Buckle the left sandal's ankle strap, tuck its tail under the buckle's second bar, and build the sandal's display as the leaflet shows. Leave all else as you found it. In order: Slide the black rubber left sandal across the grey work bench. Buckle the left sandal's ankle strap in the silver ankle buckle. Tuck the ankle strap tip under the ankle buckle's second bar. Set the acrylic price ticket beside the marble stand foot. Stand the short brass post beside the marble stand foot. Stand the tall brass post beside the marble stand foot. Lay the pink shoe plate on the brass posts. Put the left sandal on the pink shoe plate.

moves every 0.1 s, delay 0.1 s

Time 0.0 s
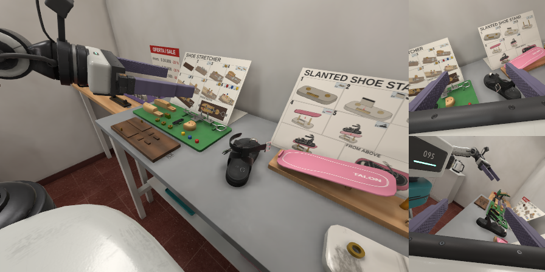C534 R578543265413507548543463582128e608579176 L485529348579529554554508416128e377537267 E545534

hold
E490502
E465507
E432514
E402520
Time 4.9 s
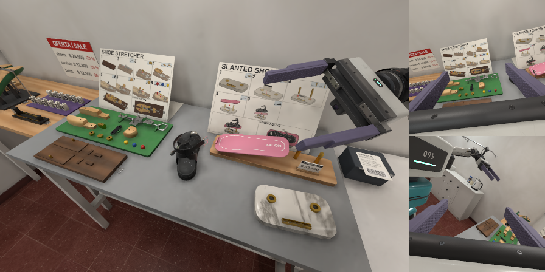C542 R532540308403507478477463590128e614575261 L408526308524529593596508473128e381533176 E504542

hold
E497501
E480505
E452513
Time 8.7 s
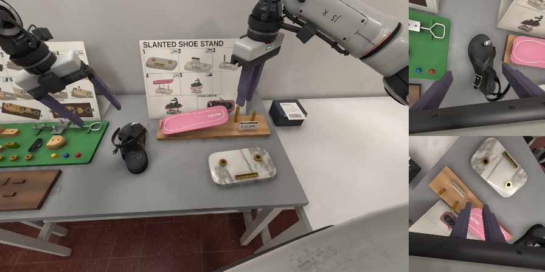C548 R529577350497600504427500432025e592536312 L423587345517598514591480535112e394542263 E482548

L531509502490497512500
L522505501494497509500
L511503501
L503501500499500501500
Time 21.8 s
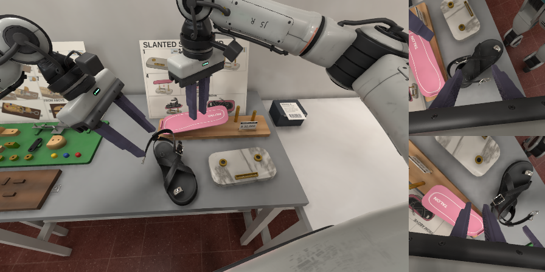C548 R492582340497600504427500432025e565532320 L462584317549587501490507401066e389548257 E482548

R464505491 L485497501485479484500
R475503494 L484497501483480485500
R487502497 L485497501482481485500
L485498501481482484500
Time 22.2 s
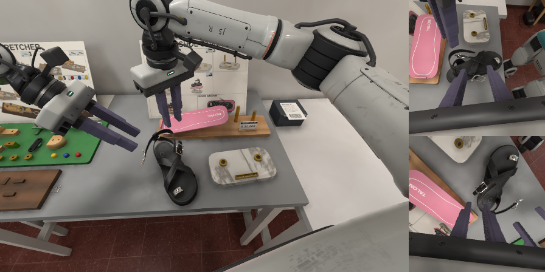C548 R476584336497600504427500432025e551532319 L456583317568573501522481404045e384554249 E482548

L484502501480483484500
L484506501479484485500
L484508501478485485500
L484510501477487484500
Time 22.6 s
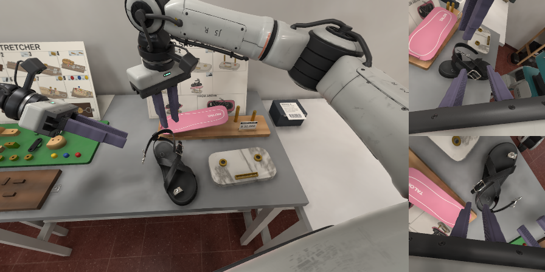C548 R475585336497600504427500432025e550532319 L448583317583555502537447424045e381559243 E482548

L484515501476488484500
L485518501477490485500
L493517501480493488500
L503515501485495491500
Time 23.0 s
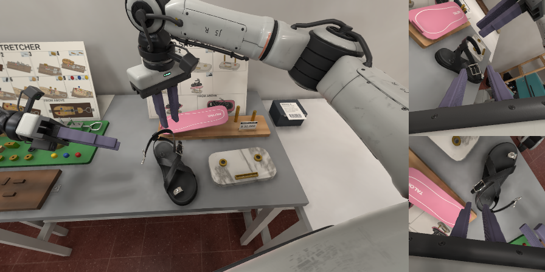C548 R475585336496600504427500432025e550532319 L441590318594534503531416456045e383565241 E482548

L513511501492497495500
L518507501
L513503500
hold
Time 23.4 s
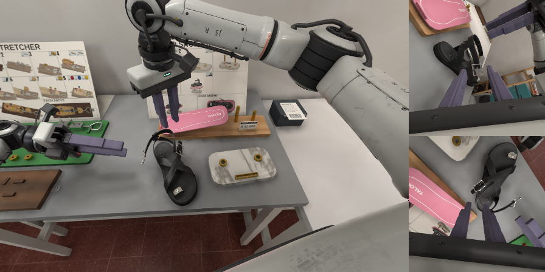C548 R475585336496600504427500432025e550532319 L446595318597525503525408470045e385570242 E482548

L500501500
hold
R500501500 L502500500
R500509500501500501500 L509502500501501501500
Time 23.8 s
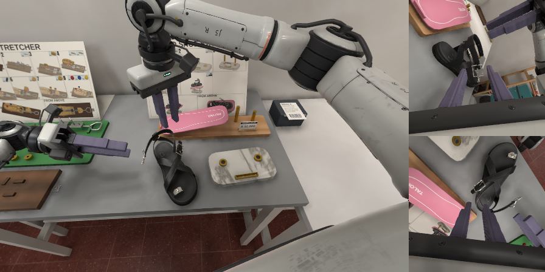C548 R475585336496600504427500432025e550532319 L447595318597526503525408470045e385570241 E482548

R500517499502500501500 L516504501502501501500
R501521500 L520506501
R499521501501500500500 L520506500
R499518501 L517504500
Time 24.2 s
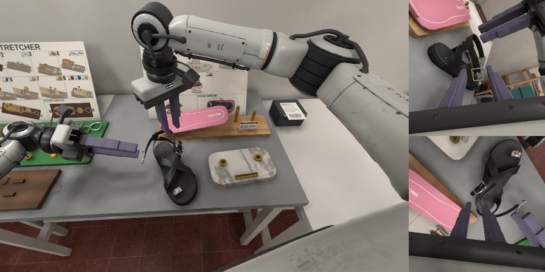C548 R475592336496600506427501432025e551536319 L454597318596526503526409468045e386571242 E482548

R499513501 L513503500
R500507500 L507502500
L502501500
hold
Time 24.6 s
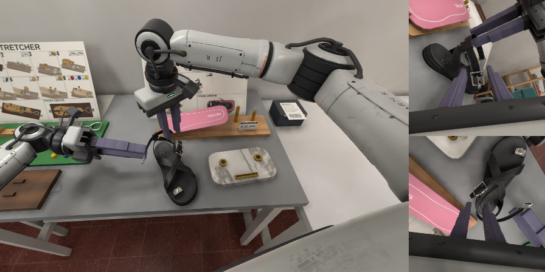C548 R475597336496600506427501432025e551538319 L459598319596526503526409468045e388573242 E482548

L500500500500501500473
hold
hold
hold
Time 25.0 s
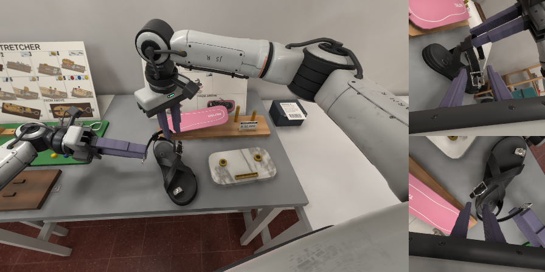C548 R475597336496600506427501432025e551539319 L459598319596526502526409468042e388573243 E482548

hold
hold
R500500500500500500475
hold
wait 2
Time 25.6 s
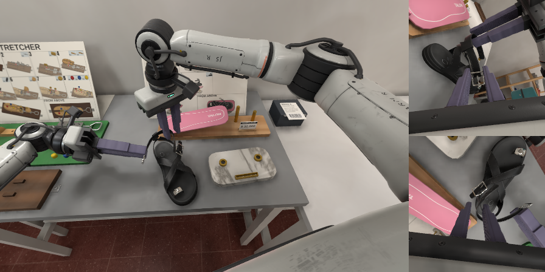C548 R475597336496600506427501432025e552539320 L459598319596526502526409468028e388573243 E482548

hold
hold
hold
hold
R499501499498509503500 L500500500499492497500
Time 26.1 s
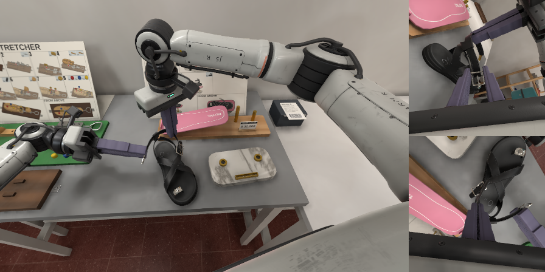C548 R475597336496600506427501432002e552539320 L459598319596526502526409468028e388573243 E482548

R498502497496517506500 L501499501499485494500e486507469
R498502496496519508500 L501499500500483493500
R497502496497520509500 L500499500501484494500
R497502495497520509500 L500499500501485495500
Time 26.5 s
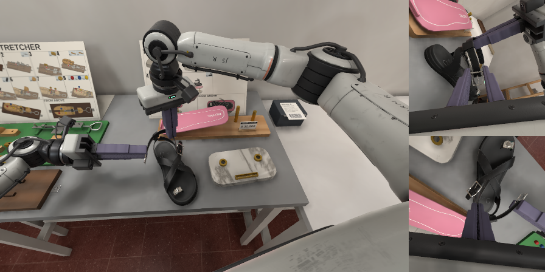C548 R474597335489599504415492448002e555541320 L459598319596520519525407473028e384575232 E482548

R496502495498520508500 L500499500501485495500
R496502496498519508500 L500499500501484495500
R496501497498519509500 L500499499501484495500
R496501497498520510500 L500499499501485495500
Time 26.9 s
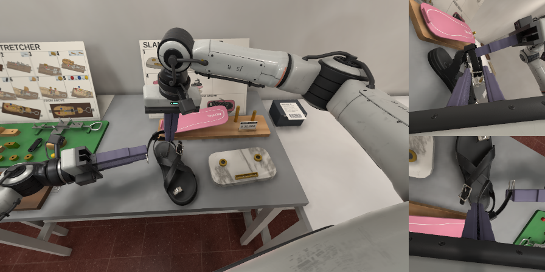C548 R473598333477597505405479477002e562544320 L459597319590512542524406477028e381578218 E482548

R496502497498520509500 L500499500501485495500
R495502497498519509500 L500499500502484496500
R495501498498518509500 L501499499501485496500
R497500499499511506500 L500499499500491497500
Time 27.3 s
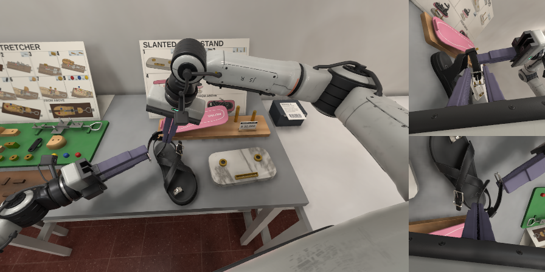C548 R471599331466593511406465506002e568548319 L459597319577506563522404481028e382582206 E482548

L500500500
hold
hold
hold
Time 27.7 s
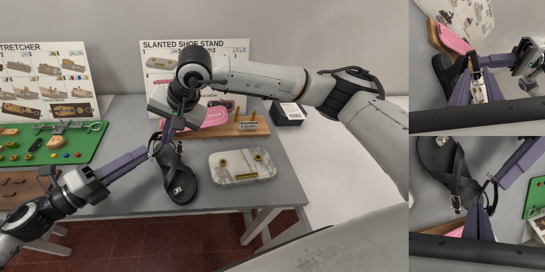C548 R470599331462592514410460516002e569550318 L459597319572504569521404483028e383584203 E482548

hold
hold
Le504505498
hold
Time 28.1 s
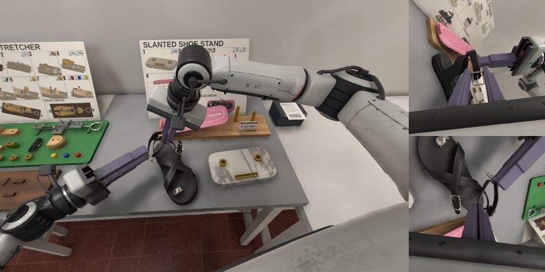C548 R470599331462592514409461516002e569550318 L459597319572504569521404483028e383583203 E482548

R500501500499495502500 L504500501501493500500e507508493
R500501500498489503500 L507500503501486500500e508510489
R501501500498487504500 L509500503500483500500e508510492
R500502499498486504500 L509500504500483500500e509510497
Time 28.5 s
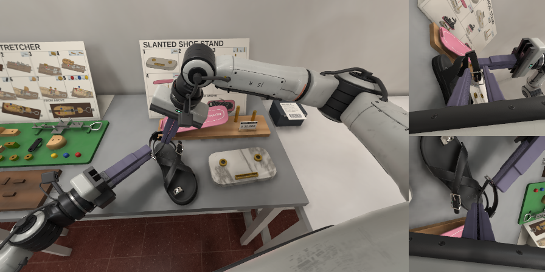C548 R470599331459591508409458507002e571550318 L461597320562504578524404485028e385587200 E482548

R500502500498486502500 L508499505501483499500e511511502
R501502501499486501500 L507500506500483500500e514514506
R501502501499487500500 L507499506500483500500e519519507
R501502502499487500500 L507500506500483500500e525523507
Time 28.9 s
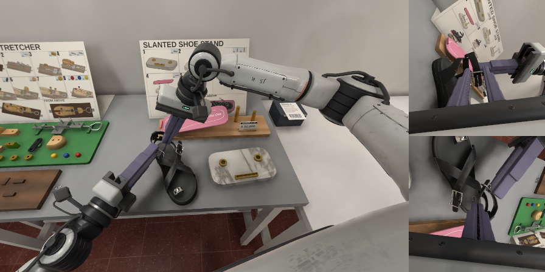C548 R470600331455589497411455488002e573552317 L465597322539503592527404492028e390592201 E482548

R501501502499488501500 L505500506500483500500e532526507
R501501502498489501500 L504500507500483500500e537526506
R501502502498489500500 L504500507501483500500e541525507
R501502502498489500500 L503500507501483500500
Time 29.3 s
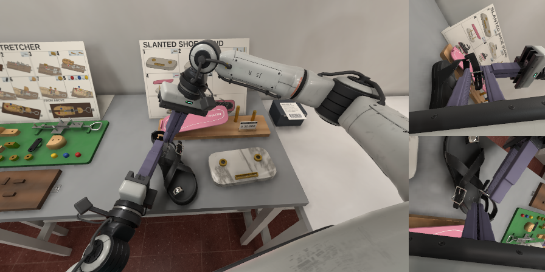C548 R471600332456589486415454473002e571552317 L467597325513503599528404499028e404603204 E482548

R501501502499489500500 L503500507500484500500
R501501502499489499500 L503500506500485500500
R501501502499491499500 L502500505500486500500
R501501502499492500500 L501500505500487500500e529506513
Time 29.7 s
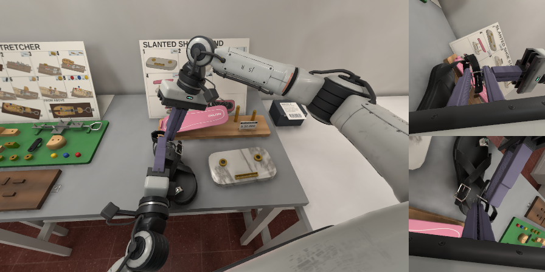C548 R472600333460589477420454460002e567552318 L468597327489503599527404506028e423611207 E482548

R501500502499492500500 L501500505500489500500e519502516
R501500502499493500500 L501500504500492500500e515501514
R501500501500496500500 L501500502500496500500e508500508
R500501500
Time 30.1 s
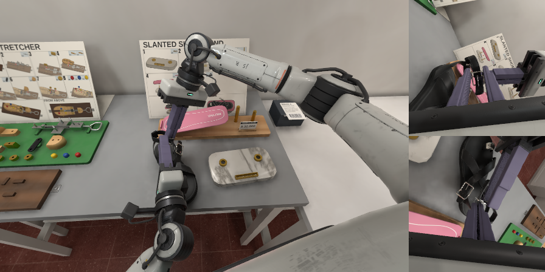C548 R472600334463588472425453452002e563552318 L469597329474503596526404510028e434613213 E482548

L500500501500500500500
L500500501
R500502500
hold
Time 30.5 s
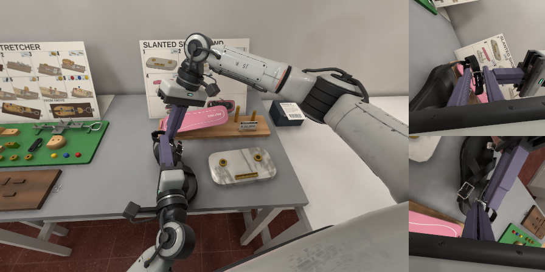C548 R472600334463589472426454452002e563552318 L469597329474504596526404511028e434613214 E482548

hold
R500501500
R500502500
hold
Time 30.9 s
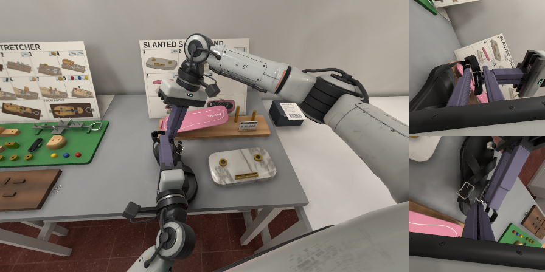C548 R472601334463588472426454452002e563552318 L469597329474503596526404510028e434613214 E482548

hold
R500500500
hold
R500500500
